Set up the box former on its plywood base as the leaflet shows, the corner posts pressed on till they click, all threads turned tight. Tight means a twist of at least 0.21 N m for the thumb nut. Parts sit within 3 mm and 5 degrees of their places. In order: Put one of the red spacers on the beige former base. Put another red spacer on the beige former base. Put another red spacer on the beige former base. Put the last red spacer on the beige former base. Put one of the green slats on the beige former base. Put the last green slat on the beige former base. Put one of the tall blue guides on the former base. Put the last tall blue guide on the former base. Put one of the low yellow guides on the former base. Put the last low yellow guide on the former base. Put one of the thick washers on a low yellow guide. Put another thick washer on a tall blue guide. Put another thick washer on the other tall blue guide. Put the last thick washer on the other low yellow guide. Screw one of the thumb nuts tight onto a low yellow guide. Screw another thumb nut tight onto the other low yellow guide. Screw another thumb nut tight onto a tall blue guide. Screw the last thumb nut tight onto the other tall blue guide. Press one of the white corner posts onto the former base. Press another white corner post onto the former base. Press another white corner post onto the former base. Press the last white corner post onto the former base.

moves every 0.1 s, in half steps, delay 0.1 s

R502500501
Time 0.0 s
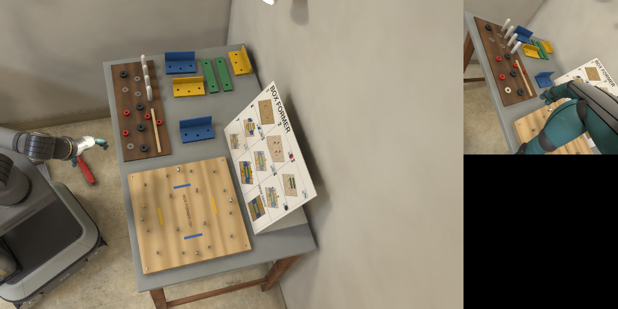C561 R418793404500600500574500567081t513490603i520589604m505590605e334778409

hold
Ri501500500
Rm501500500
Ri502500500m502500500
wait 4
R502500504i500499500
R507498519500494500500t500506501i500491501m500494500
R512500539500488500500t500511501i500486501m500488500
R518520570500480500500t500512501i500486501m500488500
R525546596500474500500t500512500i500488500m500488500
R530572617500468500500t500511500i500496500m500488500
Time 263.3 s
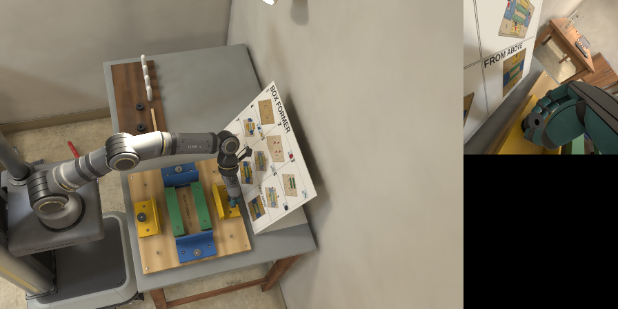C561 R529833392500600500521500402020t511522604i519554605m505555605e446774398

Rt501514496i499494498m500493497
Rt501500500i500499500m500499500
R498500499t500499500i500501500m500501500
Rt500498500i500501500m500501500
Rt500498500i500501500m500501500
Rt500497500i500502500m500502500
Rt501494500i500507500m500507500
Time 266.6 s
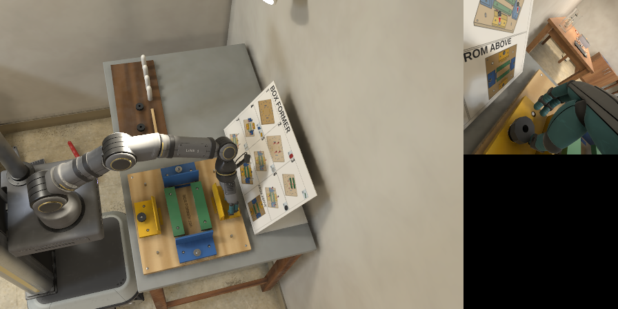C561 R528834387499600500521500402034t503517603i520564605m505564606e445771397

R533502486t515499502
R524502475t513505501
R511500466t509508500
R499500466t505510500
R488500468t501511499
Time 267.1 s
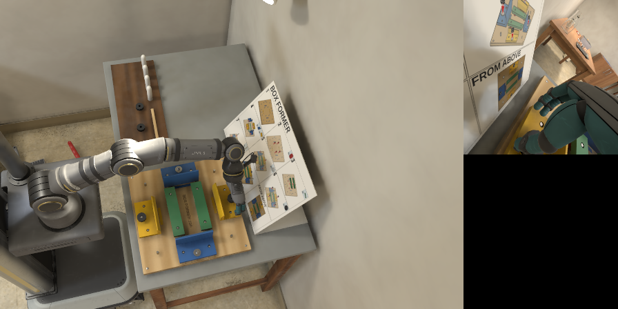C561 R533834386500600500521500402044t519507605i520564605m505564606e449777395

R476500474t499510499
R470500484t497509499
R465500498t494506500
R468500512t492501500
R476500522t490497501
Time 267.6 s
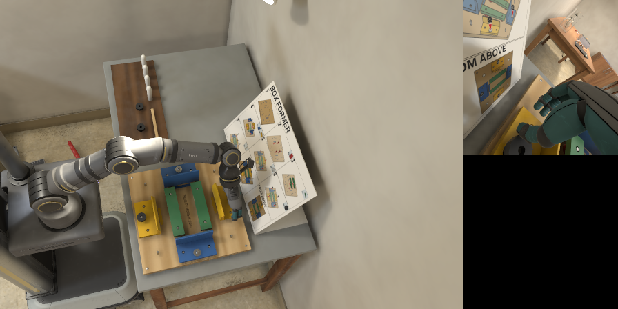C561 R530834382500600500520500402030t524522603i520564605m505564606e446771395

R487502530t489492501
R501502534t488488502
R514504533t491485502
R525504527t496482502
R532504517t502482502
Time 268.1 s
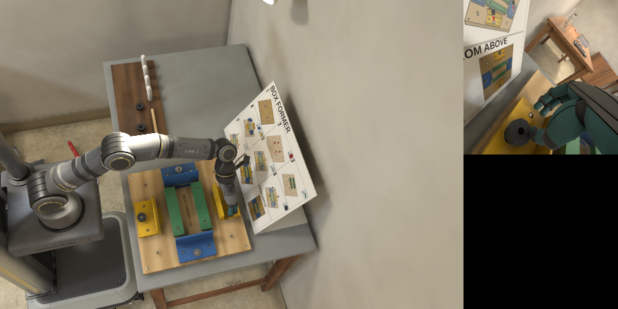C561 R527833386500600500520500402026t506525602i520564605m505564606e444770396

R537502503t507485502
R532502488t511493502
R523502477t513500501
R511500469t513505501
R501500467t511510501
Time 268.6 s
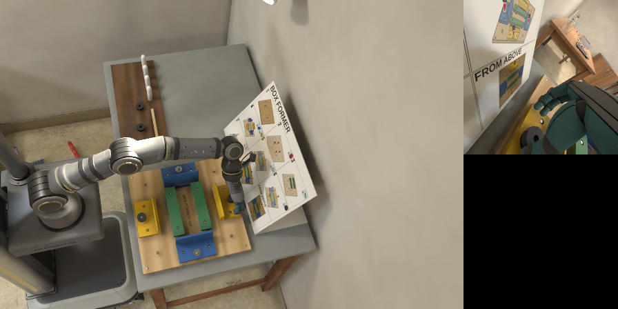C561 R533834387500600500521500402051t510500604i520564605m505564606e449778396

R488500468t506514500
R477500473t501517500
R469500482t498517499e478452490
R466500494t492515499
R467500507
